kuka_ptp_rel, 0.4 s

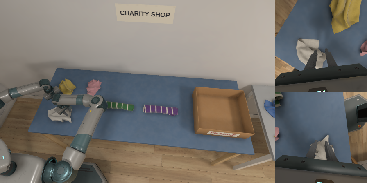R joints 91 16 -102 104 86 -74 24, 553 15 917, 3 7 -100, -90 44 0, 33. L joints 86 29 -94 88 90 -83 -71, 653 134 916, -5 -4 -100, 77 -64 -1, 34. Torso joints 733. Base. Camera -2 -655 2245, 53 7 -85, 10 -100 -2

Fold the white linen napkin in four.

R: PTP_REL {A1 -0.40, A2 -1.13, A3 0.63, A4 -4.94, A5 1.90, A6 -0.49, A7 -17.30}
L: PTP_REL {A1 -0.16, A2 2.20, A3 0.19, A4 1.90, A5 -0.91, A6 0.19, A7 8.84}
L: GRIP(31.3)
